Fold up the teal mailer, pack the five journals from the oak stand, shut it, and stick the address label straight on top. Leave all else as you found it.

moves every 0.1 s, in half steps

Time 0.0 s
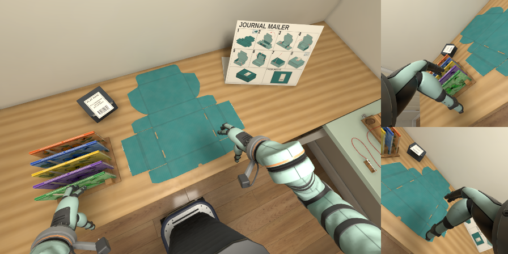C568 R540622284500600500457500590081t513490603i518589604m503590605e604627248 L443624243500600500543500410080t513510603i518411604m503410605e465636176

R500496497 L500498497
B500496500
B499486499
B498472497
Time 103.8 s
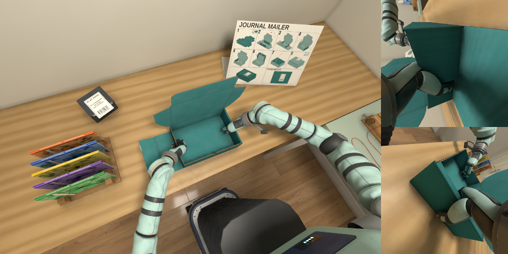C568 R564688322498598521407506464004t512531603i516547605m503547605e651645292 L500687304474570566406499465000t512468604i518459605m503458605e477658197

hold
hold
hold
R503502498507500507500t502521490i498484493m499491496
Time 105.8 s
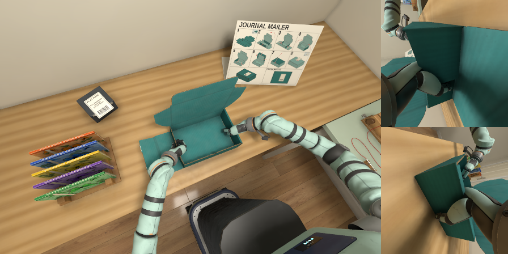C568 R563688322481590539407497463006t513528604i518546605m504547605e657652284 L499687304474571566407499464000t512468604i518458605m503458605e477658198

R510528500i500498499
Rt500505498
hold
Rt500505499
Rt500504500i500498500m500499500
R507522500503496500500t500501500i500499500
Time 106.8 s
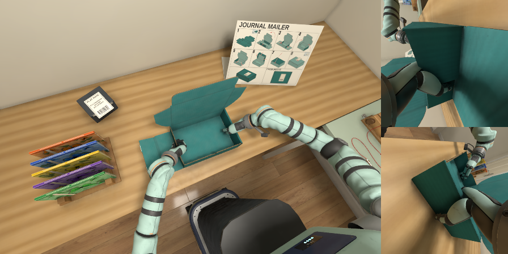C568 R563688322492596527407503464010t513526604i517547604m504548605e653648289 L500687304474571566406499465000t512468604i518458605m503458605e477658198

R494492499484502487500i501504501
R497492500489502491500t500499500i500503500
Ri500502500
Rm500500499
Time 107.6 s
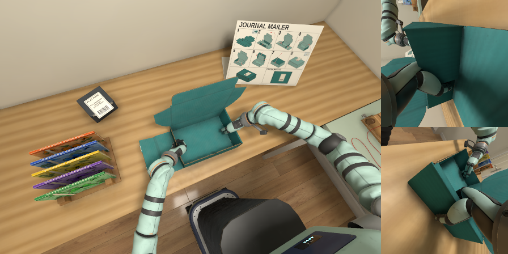C568 R563688322501597524406509466015t513525605i518553605m504552605e650645292 L500687304474570566406499465000t513468604i518458605m503458605e477658197

R502500499t501511497i500494498m500496499
R502500499500500500500t502520492i499486495m500492497
R503498500500498503500t503527488i499482493m501489496
R502498499498498504500i499487494
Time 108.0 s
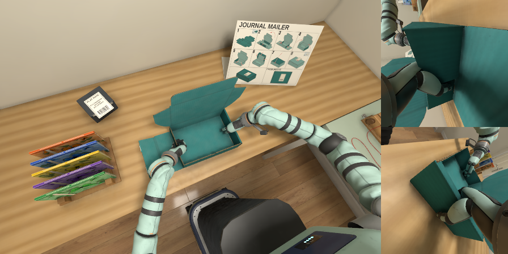C568 R564688322501597524406509466004t513531603i517548603m504548604e650645292 L500687304474570566406499465000t513468604i518458605m503458605e477658197

R502500499496500505500i499486494m500492496
R503500500495498506500t503523489
Rm500491496
hold
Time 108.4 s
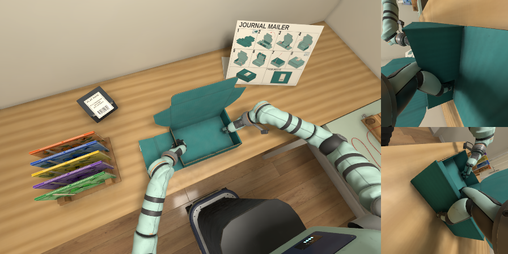C568 R564688322497598521407505465004t512532603i515548604m503548604e651645292 L500687304474570566406499465000t513468604i518458605m503458605e477658197

hold
R502500499507500507500t502518493i502489496m501493497 Lt505471485m501508496
R503504498515498511500t502514495i502491497m501494498
R505508497516498513500t501512496i502493498m501495498
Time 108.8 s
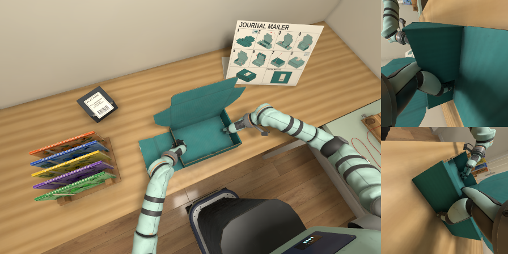C568 R564688322491596528407502464004t512532603i517549604m504549605e653647290 L500687304474570566406499465000t512468604i518458605m504458605e477658197

R505512497518498514500t501510497i500494498
R505514497518498514500t501508497i500494498
R506518498516498513500t502509497i500495499m500497499
Ri500496499
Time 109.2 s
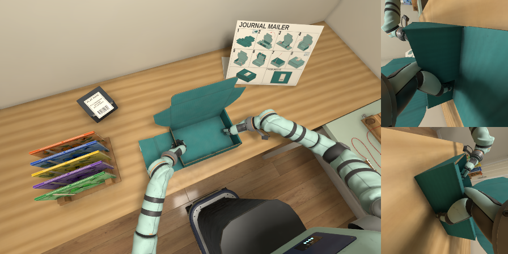C568 R563688322483591538407498464005t513530604i518548604m504548605e657651285 L499687304474570566406499465000t512468604i518458605m504458605e477658197

Rt501509497
R506520498505496504500
Ri500497499
Rt501508498i500498499m500498499
R507520500507496507500t501506498i500499499m500499499
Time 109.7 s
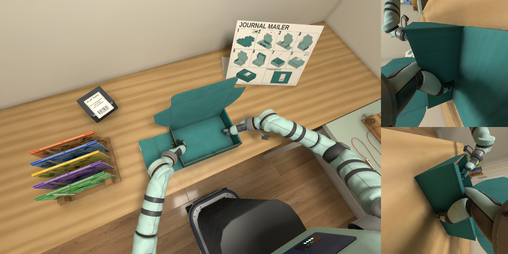C568 R563688322484591537407498464006t513530604i518548604m504548605e657651285 L499687304474571566406499465000t512468604i518458605m504458605e477658198

R507522500510496507500t500505498
R508524497510496507500t500505499
R508526497510496507500t500504499i499500500
R509526499511496509500m500499500
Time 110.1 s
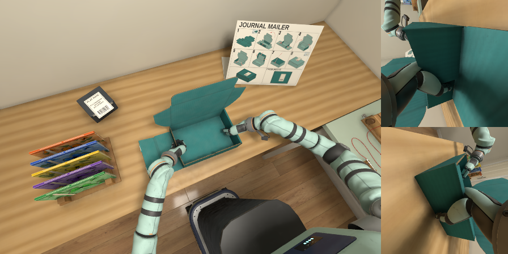C568 R563688322482590539407497464008t513528604i517549604m504549604e657651285 L499687304474571566406499465000t512468604i518458605m504458605e477658198

R510528497511496509500
hold
Rt500505499i501500500
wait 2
Rt501511496i500496499m500498499
R507526500t502521491i499490496m500494497
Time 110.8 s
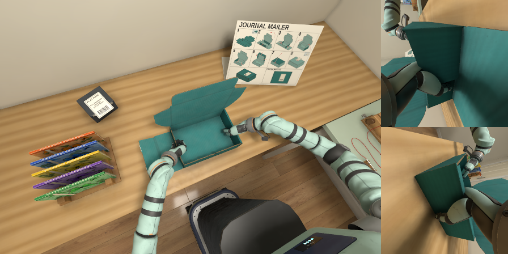C568 R563688322482590540407497464007t513529604i518548604m504548605e657651284 L499687304474571566407499464000t512468604i518458605m504458605e477658198

Rt503527487i499486494m500492496
R509524499i499487494
R509522499t503527487i499487494m500493497
Lt506471485m500509495
R507520500
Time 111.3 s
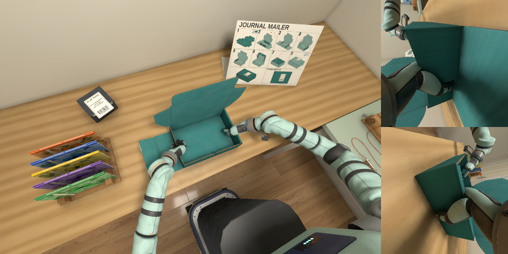C568 R563688322482590540407498464004t514530604i516546603m503547604e658651284 L499687304474571566407499465000t512468604i518458605m503458605e477658198

R507518500
R507516500 Lm502507496
hold
R507514500
R507512500
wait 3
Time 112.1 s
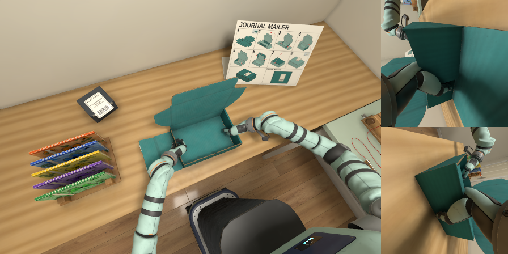C568 R564688322482590540407498464004t514530604i516546604m503547604e658651284 L499687304474571566406499465000t512468604i518458605m502458605e477658198

R507508500
R507506500
R506504498
R506502498
R504500499
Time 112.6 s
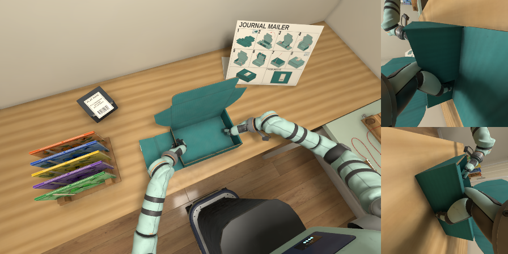C568 R564688322482590541407498463004t514530604i516546604m503547605e658651284 L500687304474571566406499465000t512468604i518458605m502458605e477658198

hold
Lm503508495
hold
hold
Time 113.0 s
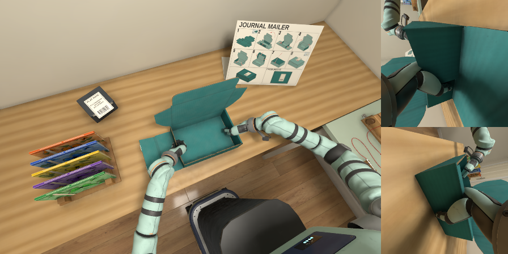C568 R564687322481589541407498463004t515530604i516546604m503547605e658651284 L500687304474570566406499465000t512468604i518458605m506458605e477658197

Lm499510495
hold
R504506499
R504512499 Lm501509495
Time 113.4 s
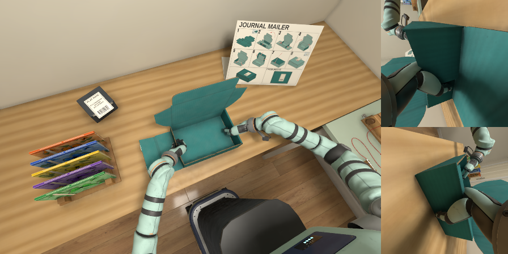C568 R564688322481589541407497463004t515530604i516546604m503547604e658651284 L500687304474570566406499465000t512468604i518459605m502458605e477658197

R504516499
R504520499e502520479
R504522499
R504526499 Li498519490m498510494
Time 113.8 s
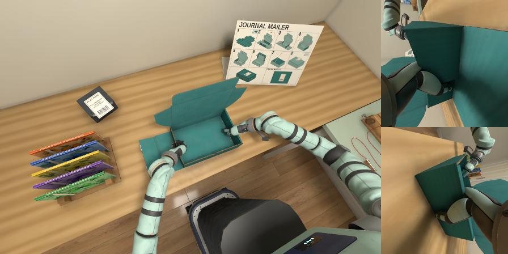C568 R564688322482589541407497464004t514530604i516546603m503546604e658652283 L500687304474570566407499464000t512468604i518459605m506458605e478658198

hold
R506528501
hold
Lt506471485i498518491m497511494
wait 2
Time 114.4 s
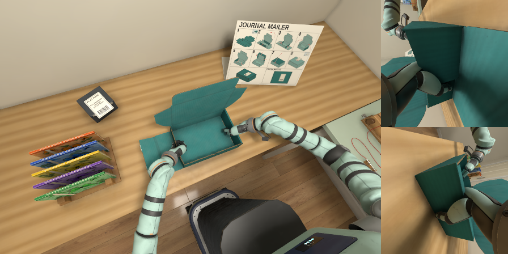C568 R564688322482590540407497464004t514530604i516546603m503546604e657652283 L500687304474570566407499464000t512468604i518459605m506458605e478658198

Rt502524489i501489495m501494497
Rt501522490i501491496m501495497 Lt507471485m499510494
Rt501520492i501492497m500496498
Rt501519492m500496498
Ri500493497 Lm500509495
Rt501518493m500497498
Ri500494497
Rm500497499 Lm501507495
Rt500513495i500496498m500498499
R504522499t500505499i500498500m500499500
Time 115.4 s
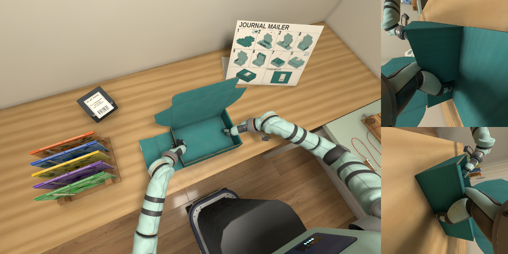C568 R564688322482590540407497464005t514529604i517546603m503547604e657652283 L500687304474571566407499464000t512468604i518459605m503458605e478658198

R504514499t500499500i499500500m500501500
R503506500t500499500i500501500 L498504501503500500500
R503500500507496507500t500499500i500502500m500502500
R503498498 L498504501500502500500
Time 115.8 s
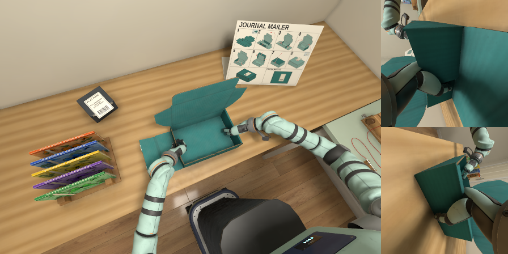C568 R564687322480589541407497463009t514526604i517548604m503548604e658652283 L500688304474571565407499464000t512468604i518459605m503458605e477658198

R503496498 L498502501
L500502500500500500500
L499502498499500498500
R500500497
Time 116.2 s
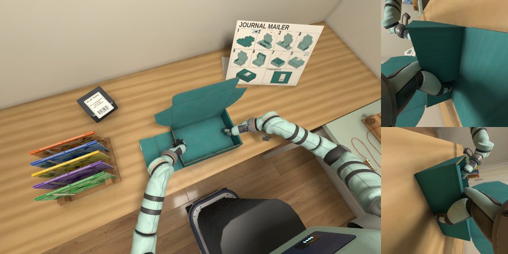C568 R564687322479588543408496462010t514526605i517549604m503549604e659652283 L499688304475573564407499464000t512468604i518459605m503458605e477658198

hold
Ri500499500
L500502500
Ri500499500
Rt500500499 L500500500
L500498500498500501500
L500496500497500500500
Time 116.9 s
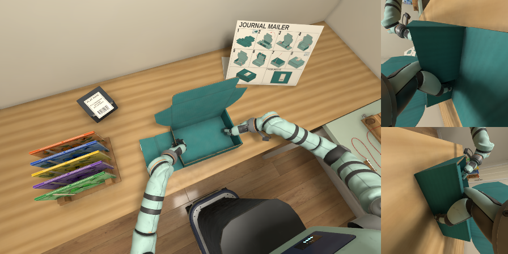C568 R564687322478588543408496462010t514526604i517548604m503549604e659652283 L499687304475573563406499465000t512468604i518459605m503458605e477657199

hold
L499498498
hold
Rt500501500
hold
Rt498501501i501501502m500499501
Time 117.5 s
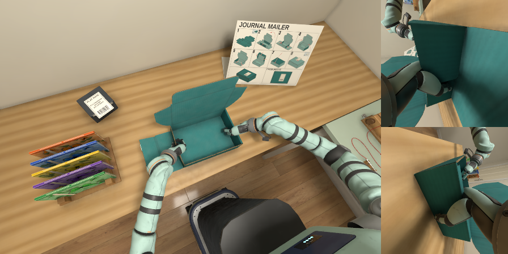C568 R564687322478588543408496462010t514526604i517548604m503549604e659652283 L499687304476574563406499465000t512468604i518459605m503458605e476657199

R502500499i501499502m500497501
R502502499t499499501i501498501m500496501
R504506499t500499500i500494500m500495500
R504508499t500503500m500498500
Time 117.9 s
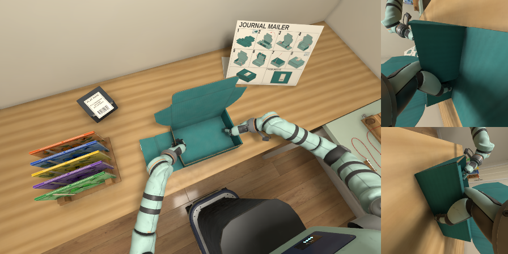C568 R564687322478588543408496462008t513525605i518546606m503546606e659653282 L499687304476574563406499465000t512468604i518459605m503458605e476657199

R506510501t500507498i499496498m501499499
R506514501t501511497i499494497m501498498
R506516501t501511497 L503498500
R506518501t501512497i500494498m500497499
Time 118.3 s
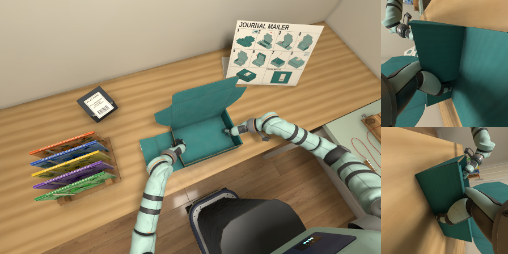C568 R564688322479588542407496462005t512527604i517545605m504545605e659652283 L499687304476574563406499465000t512468604i518459605m503458605e476657199

R506520501
R507522503i500494497
hold
hold
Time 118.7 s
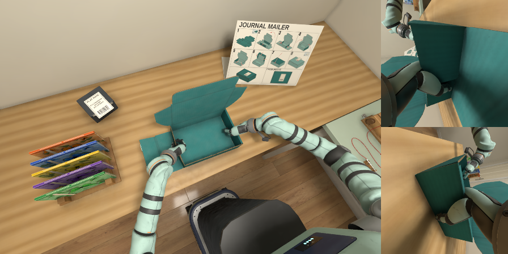C568 R564688322480589542407496463005t511527605i518545605m503545605e658652283 L499687304476574563406499465000t512468604i518459605m503458605e476657199

R507518503t503518494i499489496m500495498 Lt504484494i499509496m501504498
R507516503t504527488i498483492m501492495 Lt500499500i500499500m500501500
R506514501t505529486i498481491m501491495 Lt500501500m500499500
Rt505530486i498481490m501490495 L501494502498500501500t500501500i500499501m500498500
L502470499493500497500t501501499i500498500m500497499
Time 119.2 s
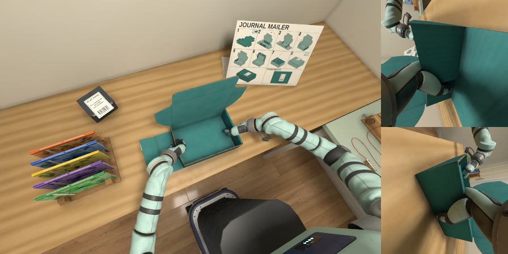C568 R564688322480588542407496463003t512528604i518544605m504545605e659652283 L499687304475574563407499464001t511471605i518457606m503456605e476657199

L502442496487500495500t501502500i500498500m500497500
L501418494479500491500t501508500i500489500m500491500
L497408492474496487500t501514500i500481500m500488501
L494428487471490484500t501517499i500480499m501486500
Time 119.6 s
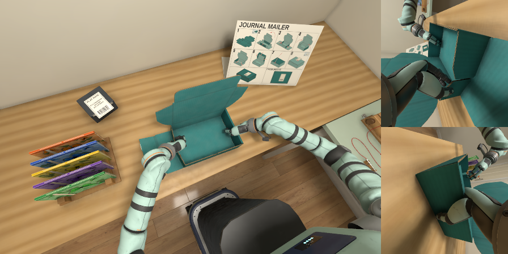C568 R564688322479588542407496462003t512529604i518544605m505545605e659652283 L499671302480584551407500463016t512477605i518449606m503448605e468646205

L490454485472484481500t500511500i500485499m501487500
L487474485474482481500t500504500
L486484483474480481500m500495500
L486486483474480481500
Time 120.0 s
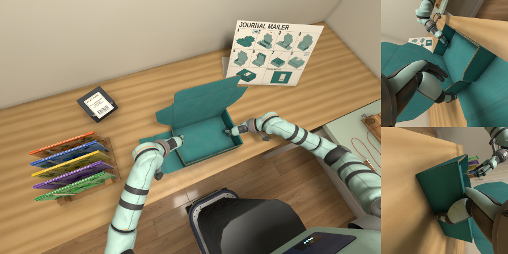C568 R564688322479588542407496462003t512529604i518544605m505545605e659652283 L496665298488594531413505450040t513487604i518435605m503435605e464638206

L486486483476480483500
L486486483476478483500
L486486483474478481500
L486488483474480481500
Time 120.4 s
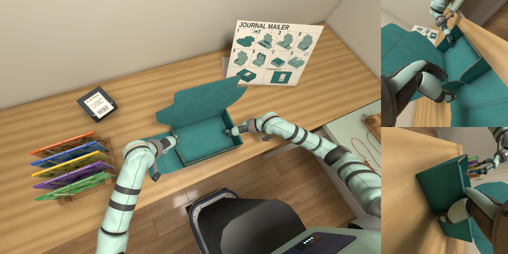C568 R564688322479588542407496462003t512529604i518544605m505545605e659652283 L493663293498599511424506436040t513487604i518434605m503435605e460633206

L483490483477480482500
L477494482481476484500e492494486
L470500482484472484500
L463506482489468488500
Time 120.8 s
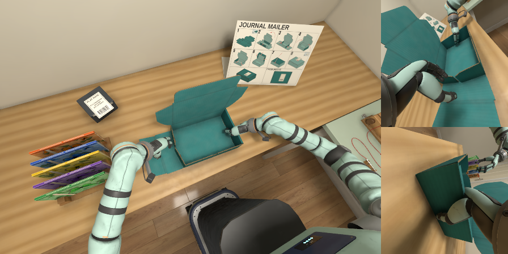C568 R564688322479588542407496462003t512528604i518544605m505545605e659652283 L488662288511599497438505422040t513487604i518434605m503435605e458631202

L457508481493466490500
L454512481496464491500
L454512481496464491500
L454512481496466491500
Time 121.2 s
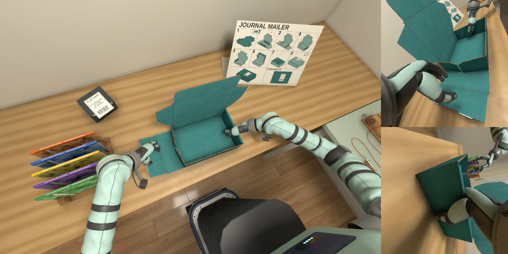C568 R564688322479588542407496462003t512528604i518544605m505545605e659652283 L477665284520598497462505408040t513487604i518434605m503435605e456630192

L456512482496466491500
L456512482496464491500
L456514482497464492500
L461524483497464492500
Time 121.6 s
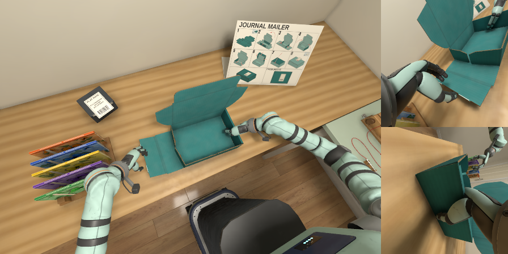C568 R564688322479588542407496462003t512528604i518544605m505545605e659652283 L467668280528596501488505401040t513487604i518434605m503435605e455629184

L471538486499464491500
L484556492500466490500
L495572493500466490500
L500568497500470493500
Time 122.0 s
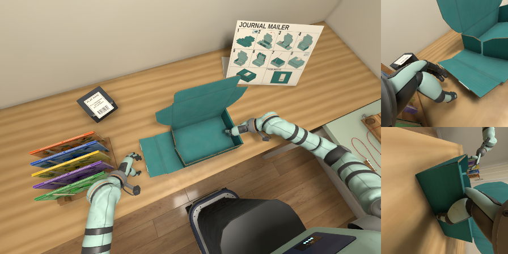C568 R564688322479588542407496462003t512528604i518544605m505545605e659652283 L463680277534593509516504401040t513487604i518434605m503435605e458634178

L503554498499478496500
L504530499502488499500
L503508500501496502500
hold
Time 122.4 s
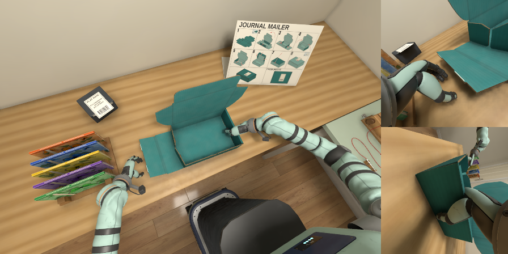C568 R564688322479588542407496462003t512528604i518544605m505545605e659652283 L463688277535593513526504404040t513487604i518434605m503435605e460639177

hold
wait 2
L502496503
hold
hold
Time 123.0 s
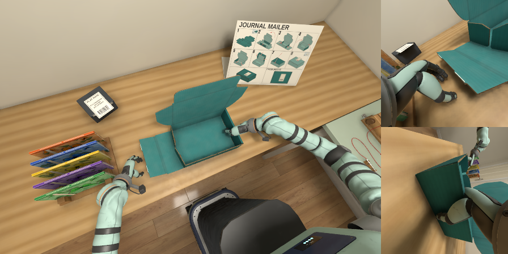C568 R564688322479588542407496462003t512528604i518544605m505545605e659652283 L463688278535593513526504404040t513487604i518434605m503435605e460639177

hold
L518492504
L533482508500502500500
L535462512506510501500
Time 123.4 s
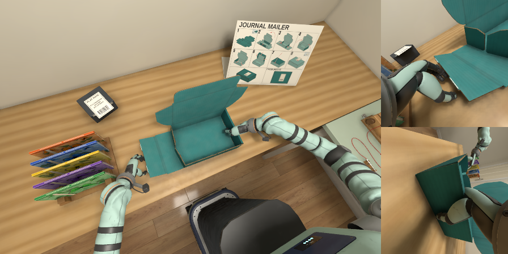C568 R564688322479588542407496462003t512528604i518544605m505545605e659652283 L467685279535593513525504403040t513487604i518434605m503435605e460638178

L531446512508520501500
L531448512510528503500
L531458512512532504500e499500513
L531466512513532505500e503508515
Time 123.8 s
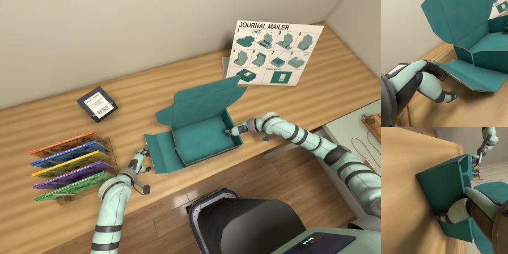C568 R564688322479588542407496462003t512528604i518544605m505545605e659652283 L473675282535593514504513401040t513487604i517434605m503435605e459636180

L528470512512534506500
L526474513512534506500
L526476513513534508500
L526476513513534508500
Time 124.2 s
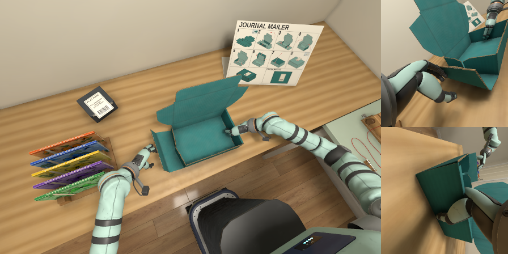C568 R564688322478588542408495462003t512528604i518544605m505545605e659653283 L478670284533593514477522405040t513487604i517435605m503435605e459637184

L528476515513532505500
L530478515513532505500
L530480515515534507500i501500500
L529482516513534505500
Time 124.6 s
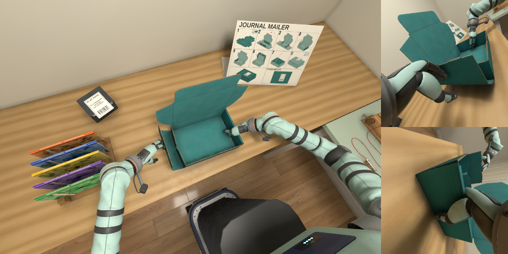C568 R564688322478588542408495462003t512528604i518544605m505545605e659653282 L484666288533593516453531417039t513487604i517436605m503435605e460639190

L530484518513532505500i501499501
L533486518513532505500
L533488518512532504500
L536490519514534502500i501498500
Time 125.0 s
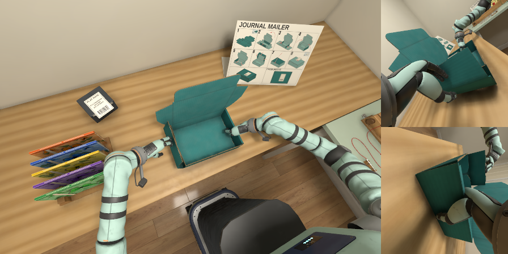C568 R564688322479588542408496462003t512528604i518544605m505545605e659652283 L491663292534592517433537435039t513487604i518436606m503435605e463640199

L537492521516534501500
L539498521516530498500i501497500
L542508521517530496500
L543524523512530496500i500497500
